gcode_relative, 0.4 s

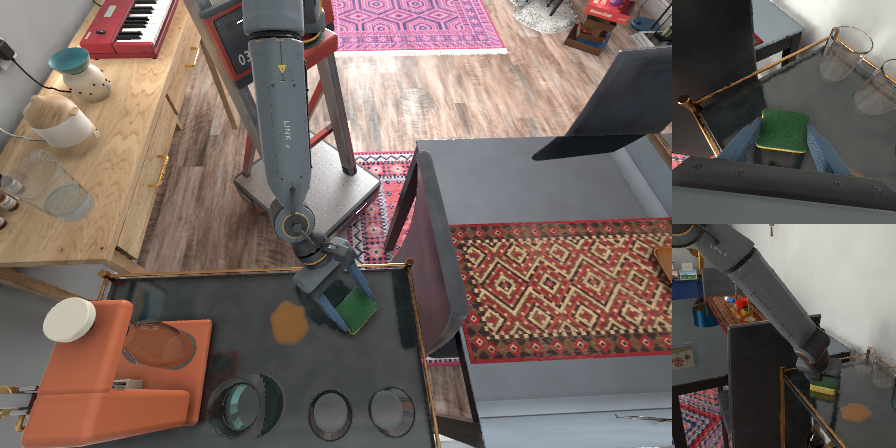R 684 -468 23, 63 0 -77, 0 -100 0, 79. Camera 761 -625 726, -32 36 -88, 74 68 1

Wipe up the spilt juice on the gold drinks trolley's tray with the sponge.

G91 G1 X-48.2 Y-35.8 Z-0.1 A-0.4 B-0.2 C-5.0 S77.6
